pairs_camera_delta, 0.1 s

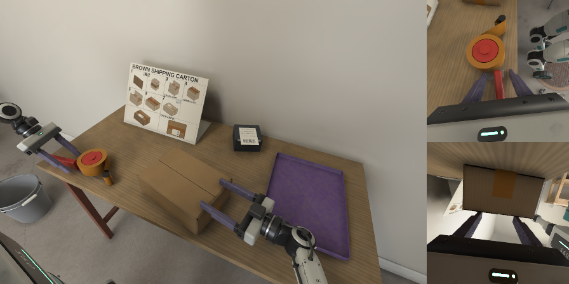R 2 157 609, -81 -36 46, -58 54 -61, 90. L -556 84 796, 54 70 46, -22 65 -73, 64. Base. Camera 642, 3 -74 -67

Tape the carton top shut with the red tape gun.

R: position x=+2 y=+13 z=+10 rotation rx=-1.3 ry=+1.5 rz=-1.5 | L: position x=+0 y=+9 z=+8 rotation rx=+0.1 ry=+0.0 rz=+0.0 grip=-40 | base forward=+0 left=+0 turn_left=+0.0
